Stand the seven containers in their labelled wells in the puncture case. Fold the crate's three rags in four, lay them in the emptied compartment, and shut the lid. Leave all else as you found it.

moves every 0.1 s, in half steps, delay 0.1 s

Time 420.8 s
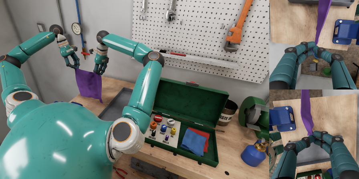C534 R449603448478596520543491590000t500494643i512505645m488505644e523560395 L404604466530595499469509405000t500503642i512495644m488495645e337585425

R498504498 L498504498
R498510496 L496508494498500500500
R498516494498498502500 L496512490
R496520492 L496516488498502500500
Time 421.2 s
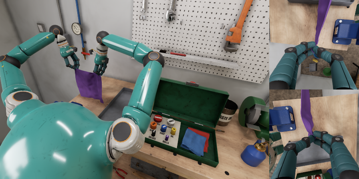C534 R448604447478596520543491590000t500494643i512505645m488505644e523561395 L404605465530595498469508405000t500503642i512495644m488495645e336585425

R496524492496500502500 L494518488498502500500
R498526494496500500500 L496522490496502500500
R500528500496498500500 L498524496496502502500
R502528508 L502526506496500502500
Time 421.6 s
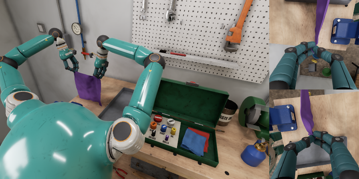C534 R448609446477596518543494590000t500494643i512505645m488505644e524563396 L403609462530595496467506406000t500503642i512495644m488495645e334586423

R506526514498500502500 L506524512
R508524518498500502500e500514508 L506522518498500500500
R508522520e498510506 L508522520498502502500
R506520520498498500500e498512506 L508522520498502502500
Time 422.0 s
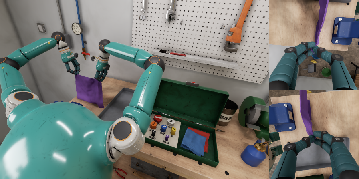C534 R449615449476596516542496590000t500494643i512505645m488505644e525567398 L404614465529596494467504406000t500503642i512495644m488495645e335589425

R508520520498498502500e498516510 L508520520
R508520522e498512508 L508520520
R508520522e498510506 L510520520
R510520520e498514508 L508520522e512504510
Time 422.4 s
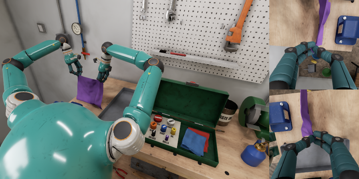C534 R450620453475596514541497591000t500494643i512505645m488505644e524570399 L406619469528596493467502406000t500503642i512495644m488495645e338591428

R510520522502502498500 L508518522
R508518522 L510518522502500498500
R508522520 L508522520502500500500
R508518522502500500500 L508520522504498500500
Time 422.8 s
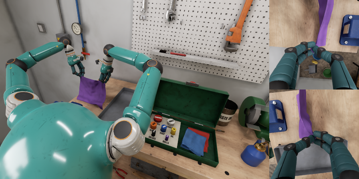C534 R452624458476596515542496591000t500494643i512505645m488505644e524573401 L408623474529596493466503406000t500503642i512495644m488495645e340592430

R508518522 L510518522
R510518522502500500500 L508518522
R508518522 L508518520
R508520522502500498500 L510520520502500498500
